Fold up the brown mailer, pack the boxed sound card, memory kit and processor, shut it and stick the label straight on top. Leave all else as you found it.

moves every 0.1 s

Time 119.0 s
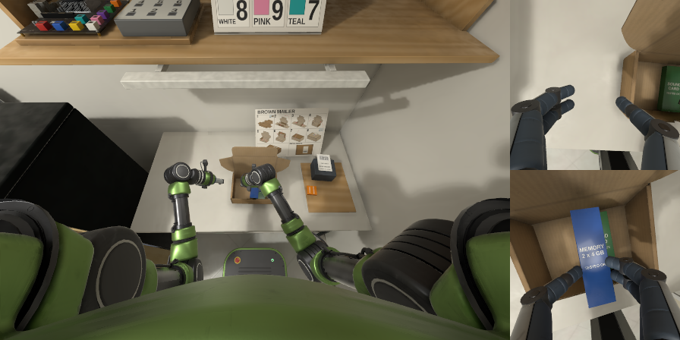C560 R499706341514598515598488485035t500474645i512523646m488529647e553659254 L450695343500595531600500498059t500539645i512463646m488463646e449660243 E500560

R460501504496500507500
hold
R495499500
hold
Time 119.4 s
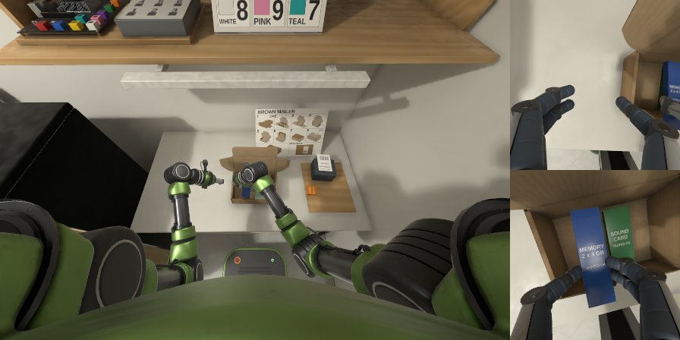C560 R492706342510599512599492485035t500474645i512523646m488529647e550659259 L450695343500595531600500498059t500539645i512463646m488463646e449660243 E500560

hold
hold
hold
R500509508501495501500
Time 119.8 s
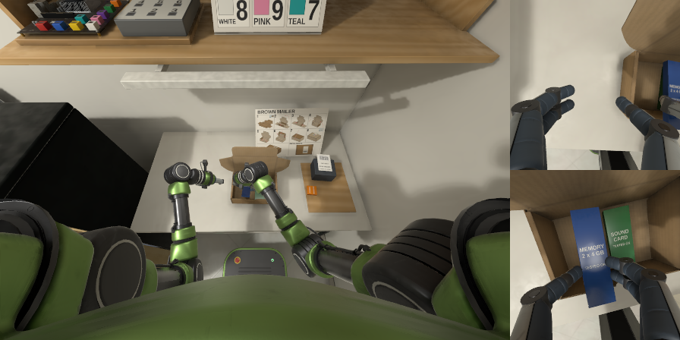C560 R492706342509599512599493485035t500474645i512523646m488529647e550659259 L450695343500595531600500498059t500539645i512463646m488463646e449660243 E500560

R499519514501492501500
R500530513500492500500
R500536507
R501538502
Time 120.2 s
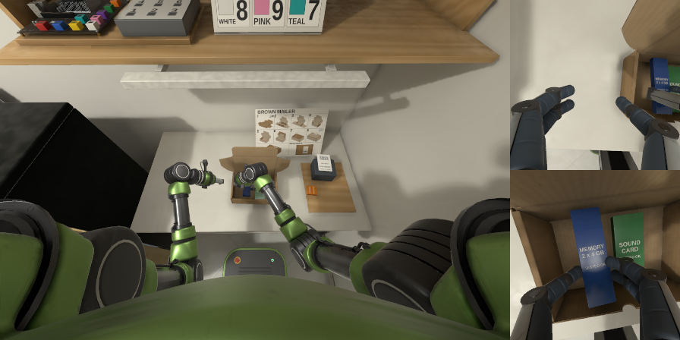C560 R491717346508599513599493493035t500474645i512523646m488529647e548658263 L450695343500595531600500498059t500539645i512463646m488463646e449660243 E500560

R500537499
R501533499
R501527499
R501517499
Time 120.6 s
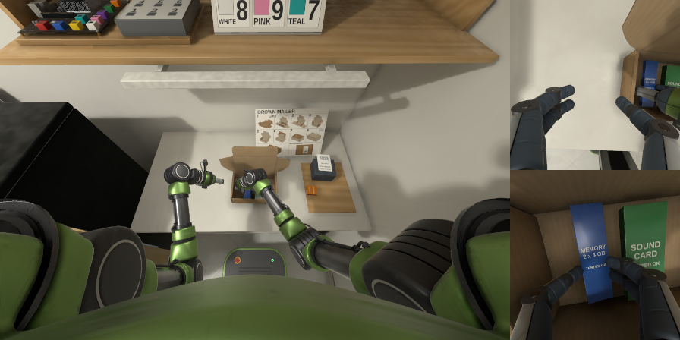C560 R492728346508599513599493493033t500475645i512523646m488527646e548657264 L450695343500595531600500498059t500539645i512463646m488463646e449660243 E500560

Ri500492498m500487496
hold
R501506498
hold
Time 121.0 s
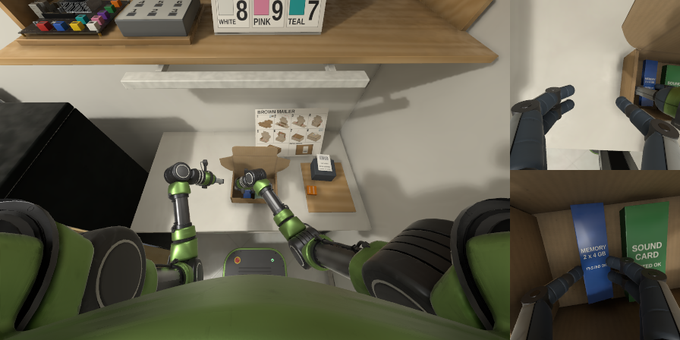C560 R491729347509599513599492493032t500476645i512524646m488525644e547657265 L450695343500595531600500498059t500539645i512463646m488463646e448660244 E500560

Rt500508498i500493498m500493499
Rt500503499i500498499m500497500
Rt500499500i500501500m500501500
Rt500498500i500502500m500502500
Rt500497500i500504500m500504501
